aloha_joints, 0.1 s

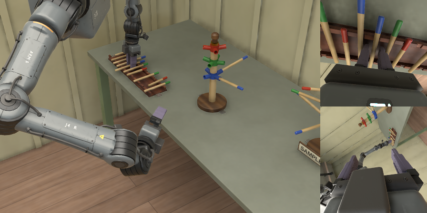R joints -35 72 7 105 -47 57 126, 309 -307 332, 11 98 -18, -33 -14 -93, 94. L joints 33 82 -122 95 -6 -7 -45, 46 525 25, -8 -7 -99, 64 -77 0, 27. Torso joints 539. Base. Camera 494 -1316 1156, -13 79 -59, 99 14 -3
[0.580, 1.436, -2.134, 1.652, -0.098, -0.119, -0.787, 0.28, -0.605, 1.261, 0.114, 1.831, -0.817, 0.991, 2.191, 1.00, 0.539, 0.000, 0.000, 0.000]

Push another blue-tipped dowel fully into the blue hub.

[0.580, 1.436, -2.134, 1.652, -0.098, -0.119, -0.786, 0.00, -0.605, 1.261, 0.114, 1.831, -0.817, 0.991, 2.191, 1.00, 0.539, 0.000, 0.000, 0.000]
